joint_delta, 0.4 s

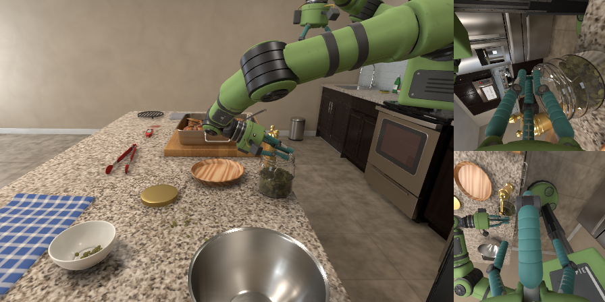R joints 109 15 -80 93 -71 103 -97, 414 1 404, 0 0 -100, 0 -100 0, 102. L joints 70 46 -104 70 146 -93 -10, 356 185 141, -67 -63 -39, -5 57 -82, 15. Torso joints 917. Camera 17 795 403, 65 -67 -36, -72 -69 1

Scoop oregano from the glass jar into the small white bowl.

R499500500500499500499501 L580546480671373598557485
